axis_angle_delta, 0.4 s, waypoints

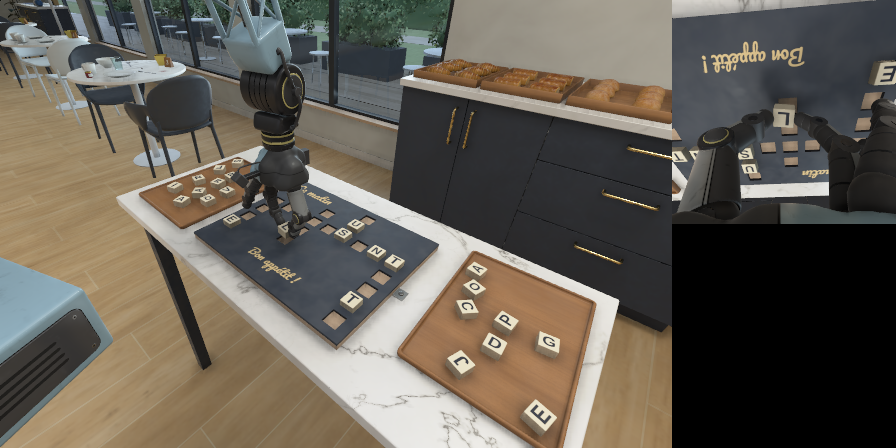R 571 -97 65, 0 0 -100, 46 89 0, 26, tips 0 -26 176, 30 115 164, 0 24 178, -30 118 163. Camera 58 -404 485, 76 29 -58, 36 -93 1

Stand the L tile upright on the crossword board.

position: 0.1 0.8 -0.5; rotation: -0.04 0.01 1.00 6.0; gripper: 1.1; thumb: 0.0 0.2 -0.1; index: 0.0 0.0 0.0; middle: 0.0 -0.4 -0.1; ring: 0.0 0.1 -0.1
